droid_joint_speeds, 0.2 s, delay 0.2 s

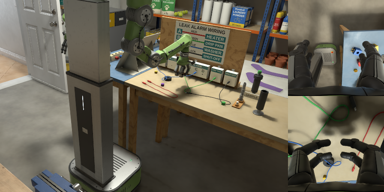R joints 16 -13 55 68 125 142 -67, 465 -305 85, 0 1 -100, -100 8 0, 20, tips 18 -19 130, 18 18 131, -18 18 131, -18 -18 130. L joints 69 -16 77 48 127 139 -125, 235 588 129, 0 0 -100, 100 -7 0, 126, tips 18 74 147, 18 -74 147, -18 -74 147, -18 74 147. Torso joints 765. Base. Camera -1020 -1007 746, 73 50 -46, 58 -81 5

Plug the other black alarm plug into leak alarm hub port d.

[0.56, 0.06, 0.03, -0.29, 0.22, -0.31, -1.25, 0.84, 0.000, 0.000, 0.000, 0.000, 0.000, 0.000, 0.000, 0.000, 0.000, 0.000, 0.000, 0.000, 0.00, 0.00, 0.00, 0.00, 0.00, 0.00, 0.00, 0.00, 0.000, 0.000, 0.000, 0.000, 0.000, 0.000, 0.000, 0.000, 0.000, 0.000, 0.000, 0.000, 0.000, 0.000, 0.000, 0.00]
